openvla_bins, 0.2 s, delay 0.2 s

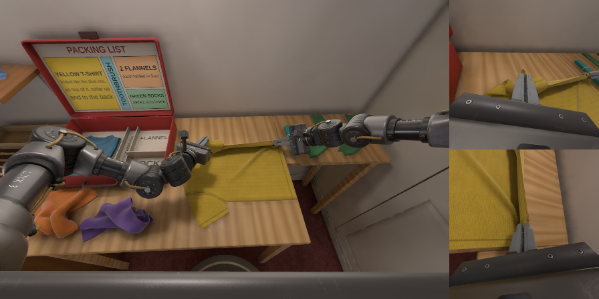R 224 -29 748, -65 12 75, -18 -98 0, 3. L -77 -36 699, 32 -47 82, 94 28 -21, 3. Base. Head 0 52. Camera 625, 0 -62 -79

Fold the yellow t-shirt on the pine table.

128 132 128 138 127 109 0 128 136 129 130 130 129 0 128 128 128 128 128
